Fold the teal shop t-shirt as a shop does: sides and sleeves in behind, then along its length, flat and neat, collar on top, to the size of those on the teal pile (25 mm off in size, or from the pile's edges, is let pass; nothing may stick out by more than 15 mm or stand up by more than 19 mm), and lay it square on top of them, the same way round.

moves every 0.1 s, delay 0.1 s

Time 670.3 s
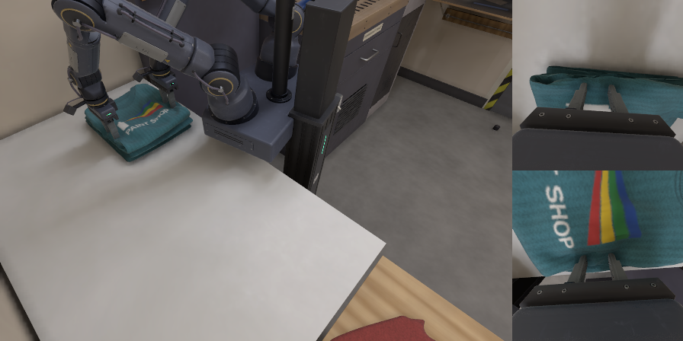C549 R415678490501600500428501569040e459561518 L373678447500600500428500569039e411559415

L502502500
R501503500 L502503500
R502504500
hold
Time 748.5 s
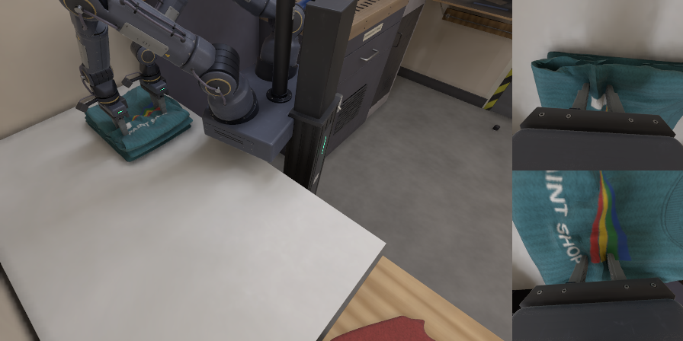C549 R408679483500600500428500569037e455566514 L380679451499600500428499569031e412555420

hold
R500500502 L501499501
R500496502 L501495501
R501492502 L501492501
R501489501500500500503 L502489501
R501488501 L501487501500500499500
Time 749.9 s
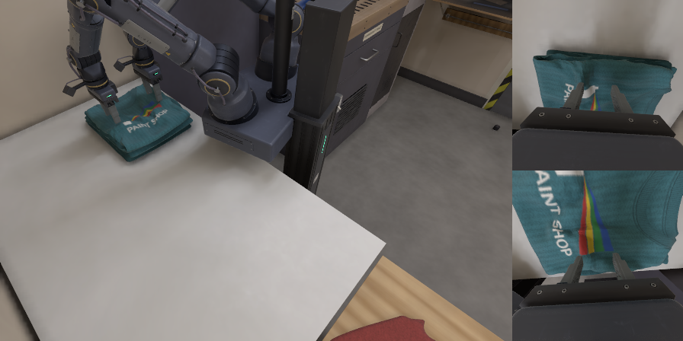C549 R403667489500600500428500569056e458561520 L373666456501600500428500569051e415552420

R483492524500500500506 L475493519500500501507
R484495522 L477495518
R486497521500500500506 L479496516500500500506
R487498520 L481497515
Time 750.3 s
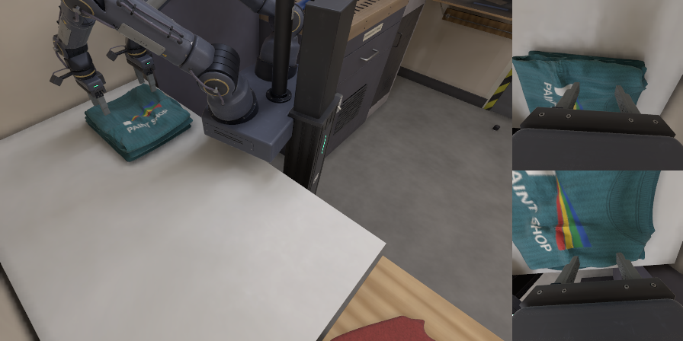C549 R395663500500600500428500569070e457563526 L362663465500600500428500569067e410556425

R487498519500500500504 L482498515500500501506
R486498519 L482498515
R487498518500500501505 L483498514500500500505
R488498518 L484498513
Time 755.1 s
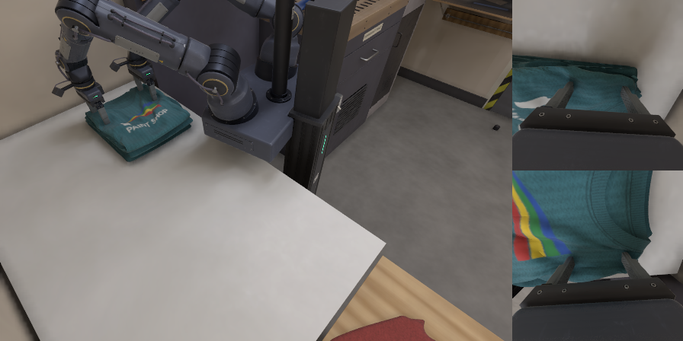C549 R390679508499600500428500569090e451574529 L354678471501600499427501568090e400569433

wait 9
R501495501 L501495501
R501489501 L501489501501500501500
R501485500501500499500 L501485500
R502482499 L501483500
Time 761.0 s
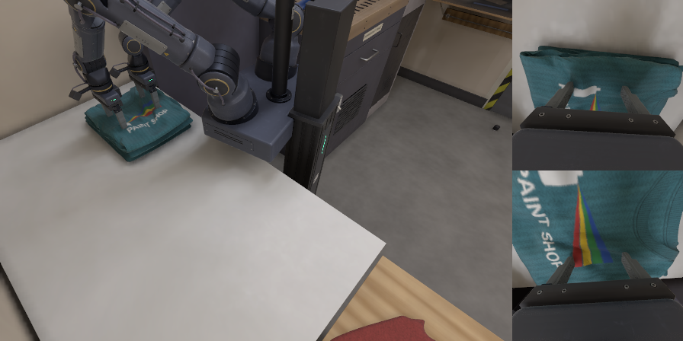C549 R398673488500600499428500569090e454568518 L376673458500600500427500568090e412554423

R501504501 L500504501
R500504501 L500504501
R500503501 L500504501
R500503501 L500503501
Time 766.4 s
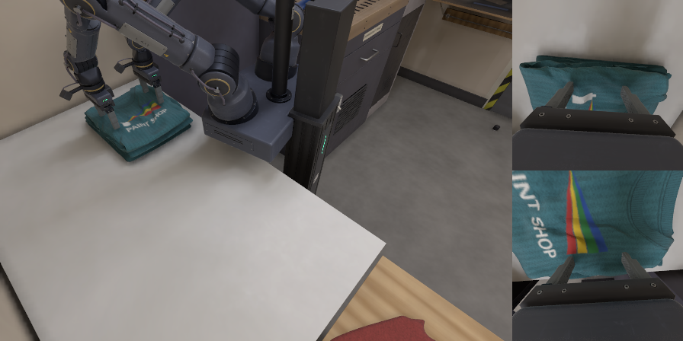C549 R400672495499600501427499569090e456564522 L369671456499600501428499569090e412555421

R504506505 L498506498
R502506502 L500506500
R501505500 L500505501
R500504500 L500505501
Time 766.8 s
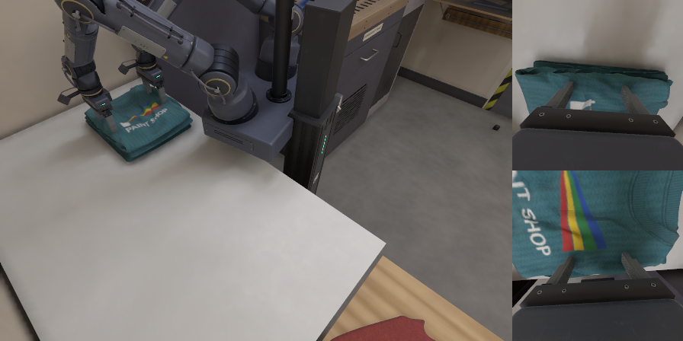C549 R402675497499600501427499569090e455565523 L368674454499600501428499569090e410558421

R500504501 L500505501
R501504502 L501505502
R500504502 L500504502
R500504502 L500503502
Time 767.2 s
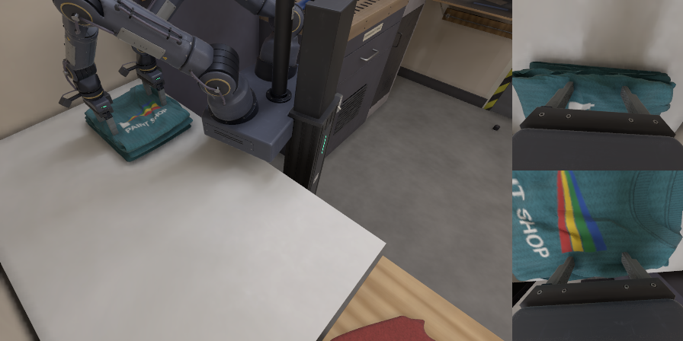C549 R401677497499600501427499569090e455566523 L367677455499600500428499569090e408559422

R499503502 L499503502
R499503502 L499503502
hold
L500501501
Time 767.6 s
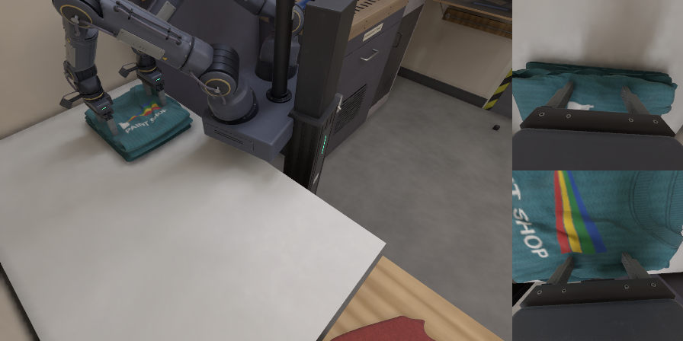C549 R401678498500600500427499569090e454568523 L367678455499600500428499569090e407560423

hold
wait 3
R501502502500501501500 L500500501
hold
R500502502501501500500 L500501502501500500500
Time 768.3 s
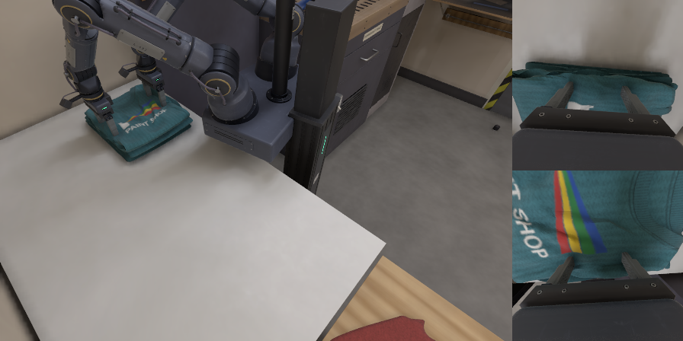C549 R401679498500600500427500569090e454568524 L367678455500600500428500569090e407561423

R500503502501501500500 L500502502
L500502501
R501503502 L500502501
R500504502
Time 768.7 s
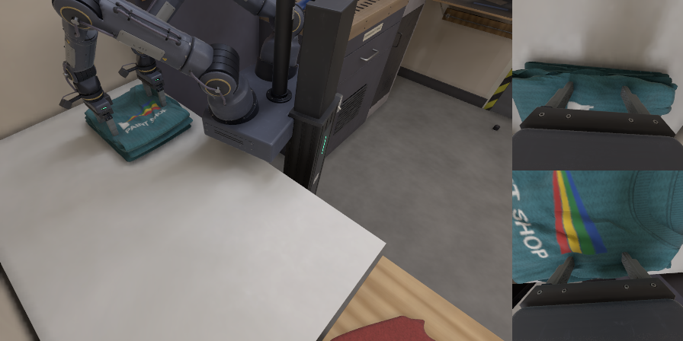C549 R401679498500600500428501569090e454568524 L367678456500600501428500569090e407561423

L501503501
hold
hold
hold
hold
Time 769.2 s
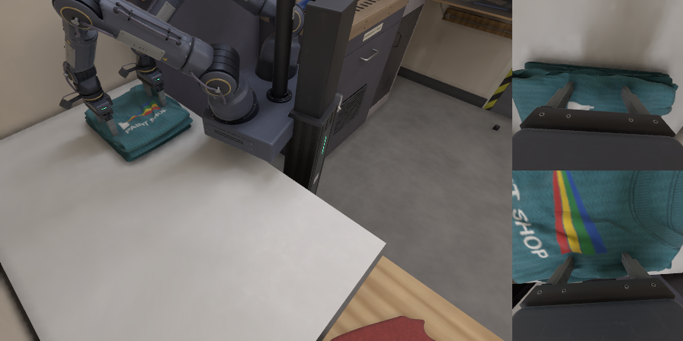C549 R401679498501600499428501569090e453568524 L367679456500600501428500569090e407561423

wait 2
R500497502 L500496501
R501490502 L500489501500500501500
R501484502501500502500 L501483501
R502480501 L502480501
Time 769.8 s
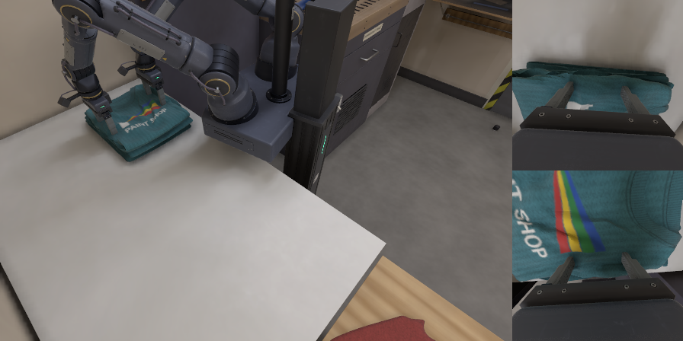C549 R401676498500600500428500569090e454567524 L366676456500600500428500569090e408560422

R502479500501500501500 L502480500499500500500
R502481500 L501481501
R502483501 L499482503
R502484502 L497484505
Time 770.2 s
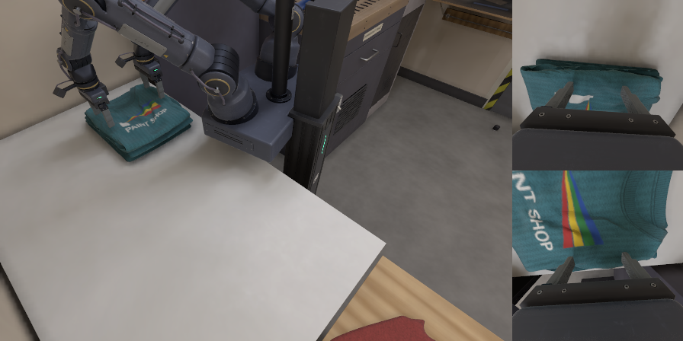C549 R401668499499600501428499569090e457562525 L366668456500600500428500569090e411556422

R503487503 L496487506
R503490504 L496489507
R503492504 L496491507
R503494504 L496494506
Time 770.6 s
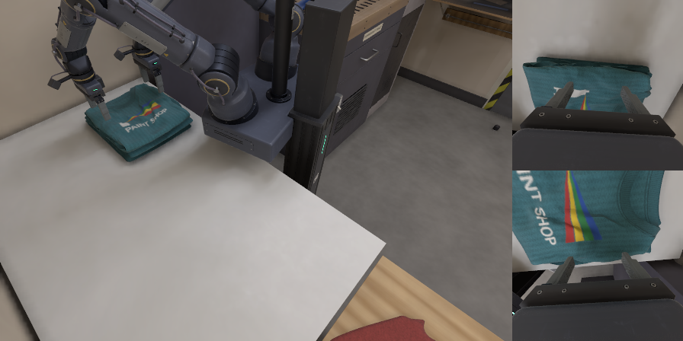C549 R401663500499600501428499569090e460559526 L364663459500600500428500569090e413554422

L498497503
hold
hold
R504499498500500500496 L504499498500500500496
R507499495 L507499495
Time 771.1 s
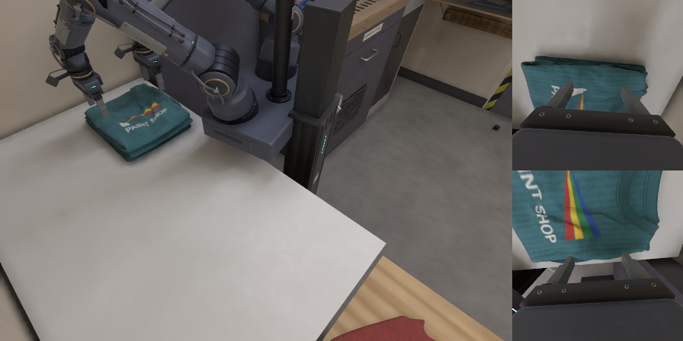C549 R402662500499600501428499569090e461558527 L363662460500600500428500569090e412554423

R509498493 L509499493
R510499492 L510499492
R511499491500500500496 L512499491500500500496
R512499490 L512499490500500500496
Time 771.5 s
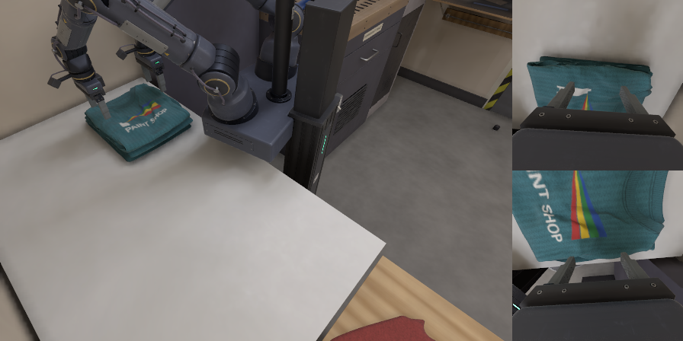C549 R405662498499600501428499569086e462556525 L366662457500600500428500569086e414553421

R513498489499499500496 L513499489500500500496
R513498489 L513499489500500500496
R513499490500500500496 L513498489500500500496
R513499489 L513498490500500500496
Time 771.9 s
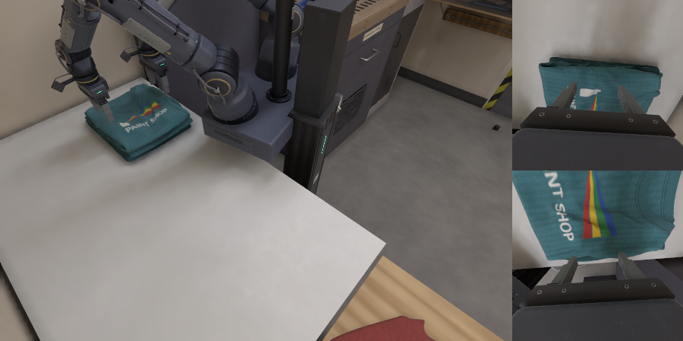C549 R409662493499600500427499569078e464554523 L371662452500600500428500569078e418550418

R513499489500500500496 L513499489500499500496
R512498490 L513499490500499500496
R511498491500500499496 L512498491500500500496
R510499492 L511499492500500500496
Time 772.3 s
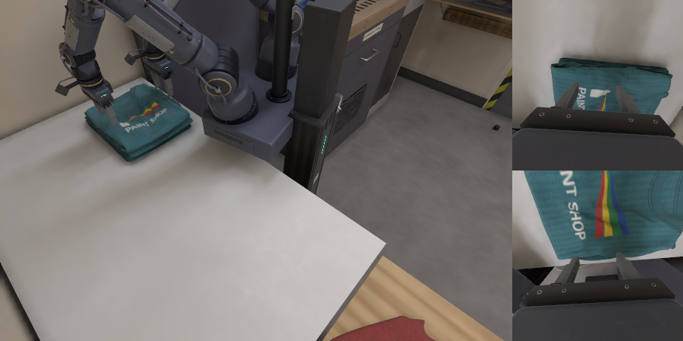C549 R414661488499600501428499569070e466552520 L376661448500600500427500568070e422547416

R510499493499500500496 L509499493500500500496
R508499494 L507499494500500500496
R505499496500500500496 L505499497500500500496
L503499499500500500496
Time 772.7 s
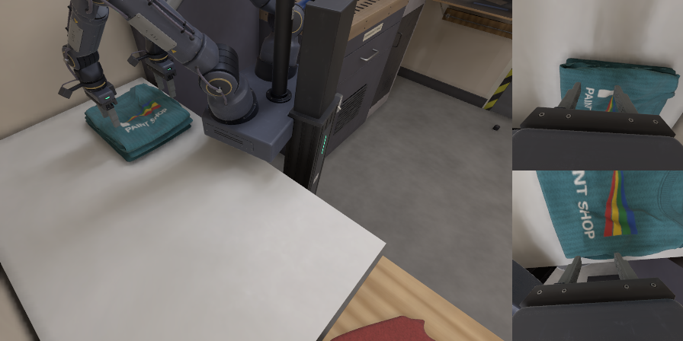C549 R418661485500600500428500569062e467551519 L379661444500600500427500569062e424546415

R501500501500500500496 L501499500500500500496
L501499501500500500496
R501499501500500500496 L501499501500500500496
L501499500500500501496
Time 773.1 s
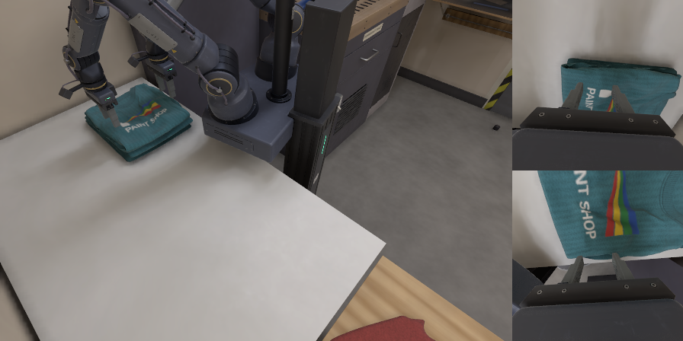C549 R418661485500600500428500569054e467551519 L380661444500600500427500568054e425546414

R502499500500500500496 L501499500500500501496
L502499500500500500496
R501499500500500501496 L502499501500500500496
L501499500500500500496
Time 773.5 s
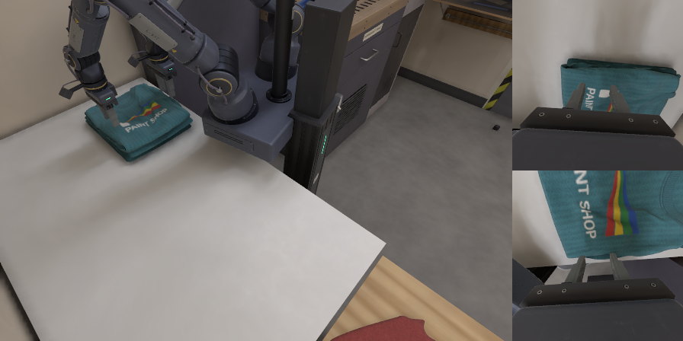C549 R418661485500600500428500569046e467551519 L380661444500600500427499569046e425545414

R501500500500500500496 L501499500500500500496
L501499500500500500496
R502499501500500500496 L501499501500500500496
R502499501 L501499501500500500496
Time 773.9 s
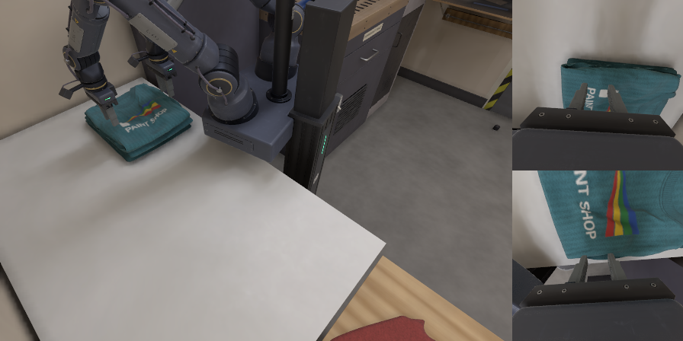C549 R418661485500600500428500569038e467551519 L380661444500600500427500569038e425546414

R501499500500500500496 L502499500500500500496
L502499500500500500496
R501499500500500500496 L501499500500500500496
L501499500500500500496
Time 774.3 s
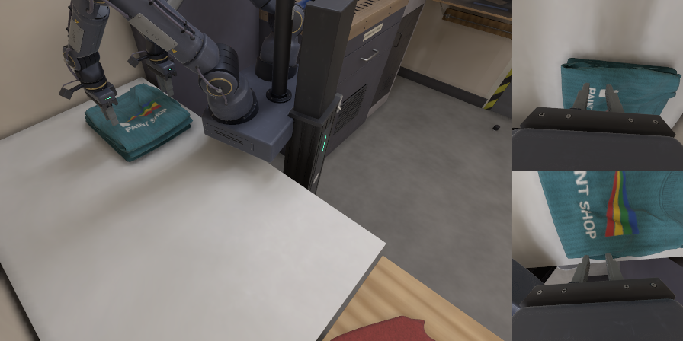C549 R418661485500600500428500569030e467551519 L380661444500600501427500568030e425546414

R501500501500500500496 L501499500500500501496
L501499500500500501496
R502499500500500500496 L501499501500500500496
L502499501500500500496
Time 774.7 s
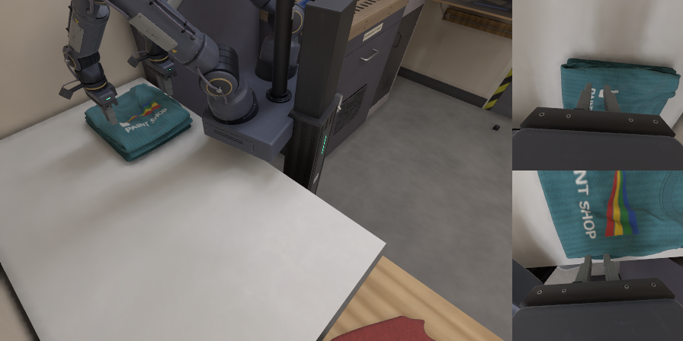C549 R418661485500600500428500569022e467551519 L380661444499600501427499569022e425545414

R502499498500500501496 L504499500500500500496
R502501491 L511501499500500500496
R503503482 L519502499
R505505476 L525504500
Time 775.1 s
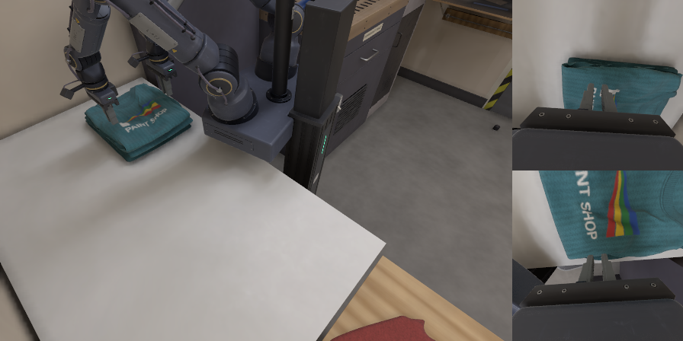C549 R418661483500600500428499569014e467551517 L381662444500600501427499569014e426545414

R505506474499500500500 L528506500
R505508474 L528508499499501500500
R504510475 L527510499
R505512478 L524511499
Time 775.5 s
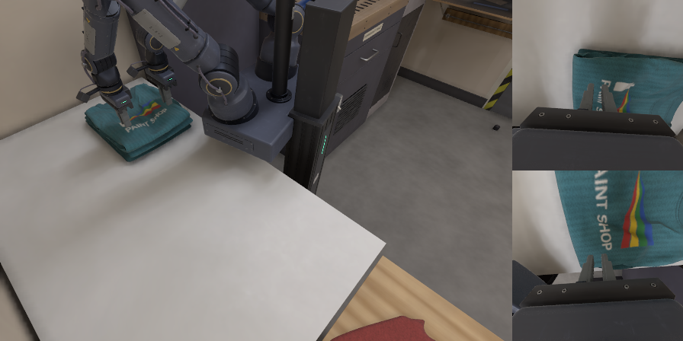C549 R420664472500600500428500569014e465554510 L392664443500600500427500569014e429543414

R505513482 L521513498
R505513486 L516514498
R505514490 L512514498
R504514494 L508514498
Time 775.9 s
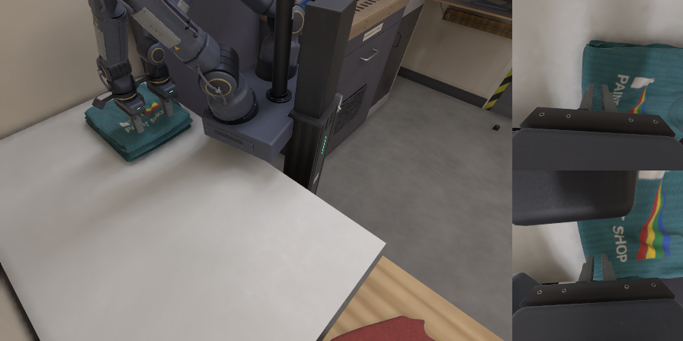C549 R421670464500600500428500569014e463558504 L400670442500600500428500569014e428543415

R504514497 L505514497
R503514499 L503513498
R502512500 L502511499
R502506500 L502506500
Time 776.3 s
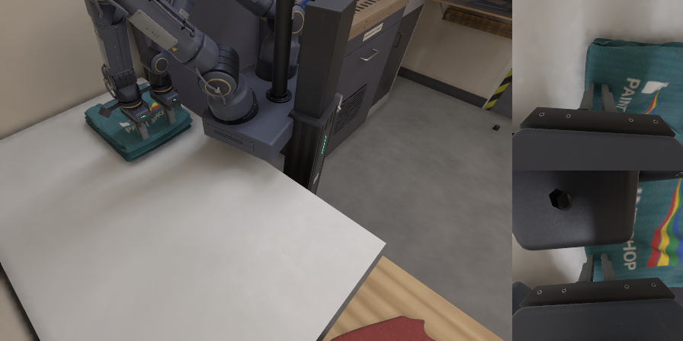C549 R422676462500600500428500569014e461561501 L402676441500600500428500569014e423546417

hold
hold
hold
L501500501
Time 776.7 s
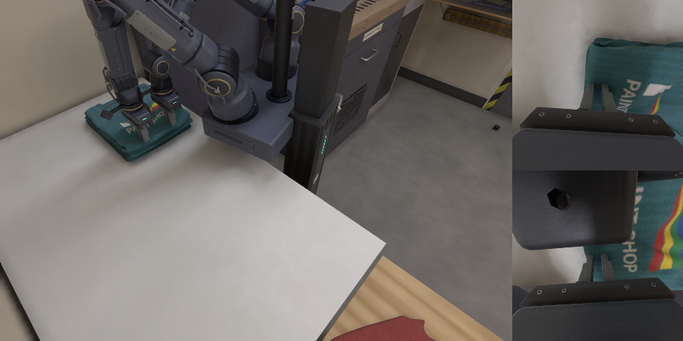C549 R422678462500600500428500569014e461562500 L403678441500600500428500569014e421547418

R501502501 L501501501
R501504501 L501502501
R501503501501499500500 L501503501
R501502500 L501502500
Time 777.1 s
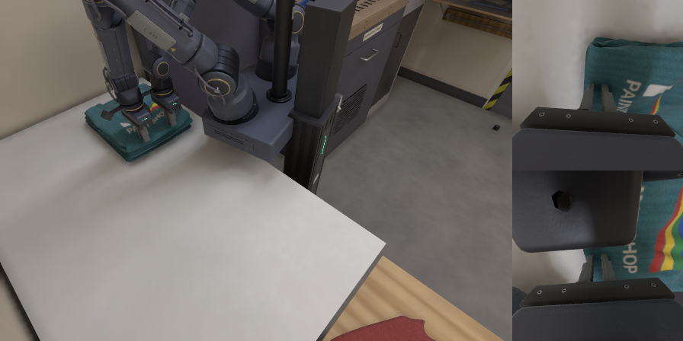C549 R422679462500600500428500569014e461563500 L403679442500600500428500569014e421547418

R501502500500500500500 L501502500
R501503501
L501502500
R501503500
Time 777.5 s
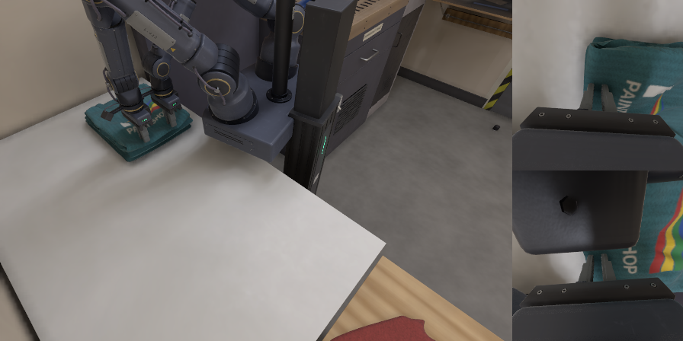C549 R422679462500600500427500569014e460563500 L402679442500600500428500569014e420548419

R501503500 L501502500
L501503500
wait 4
R501497501 L501496500
R501491501 L501490500
R501486500 L501486500
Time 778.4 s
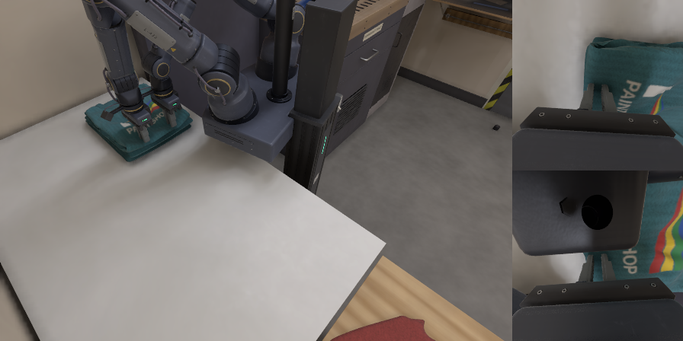C549 R422679462500600501427500569014e461563500 L402679442500600500428500569014e421547418

R502483501 L501483500
R505485505 L497484496
R508488511 L492487492
R511493516 L486493488
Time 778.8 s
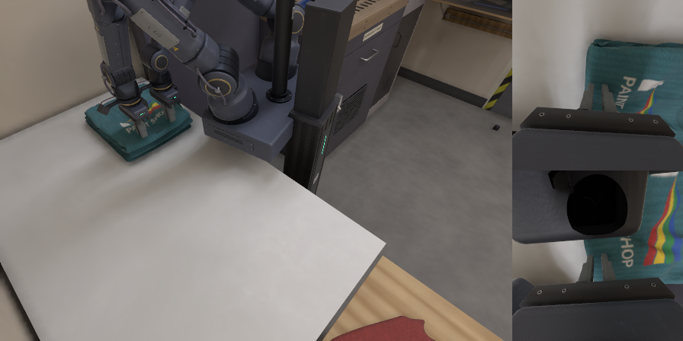C549 R423673463500600500427500569014e463559502 L402673441500600500428500569014e426544415

R513497520 L483497485
R513502519 L483503485
R512507517 L485508487
R508511509 L493511492
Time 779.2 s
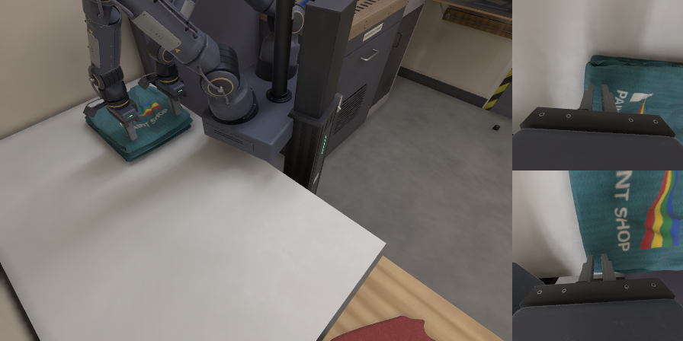C549 R428672470500600500427500569014e465554507 L394671435500600500428500569014e427545412

R504513503 L499512496500500500500
R504514500500500499500 L502513498
R503512499 L503512499
R503508499 L503507500
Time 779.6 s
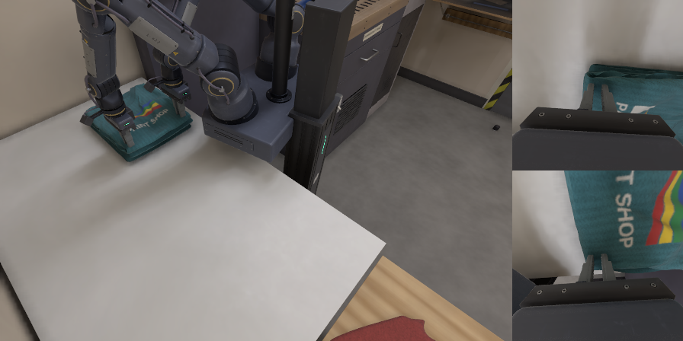C549 R430677472500600500427500569014e464556506 L392677432500600500428500569014e422549411

L502502500
L502500500
hold
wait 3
R502501500500500501500
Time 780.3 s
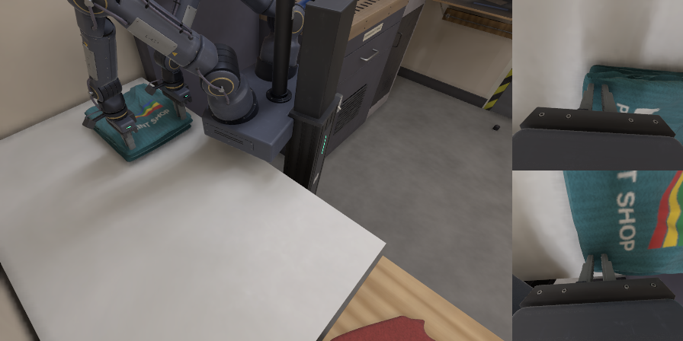C549 R430679472501600500427500569014e463557506 L393679432500600500428500569014e421550412

L502501500
R502502499
R502503499 L502502501
R502503500 L501502501
